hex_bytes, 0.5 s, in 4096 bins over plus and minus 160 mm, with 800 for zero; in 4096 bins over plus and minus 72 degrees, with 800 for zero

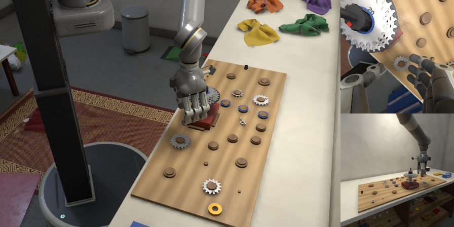R 54 795 978, 0 100 0, 43 0 -90, 61, tips 0 -45 176, 30 39 178, 0 39 178, -30 39 178. Base. Camera 924, 0 64 77, 100 1 0

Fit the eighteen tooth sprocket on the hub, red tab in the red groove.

6A78D89C87FF807832A2580081C801800800800800800800800800800800800800
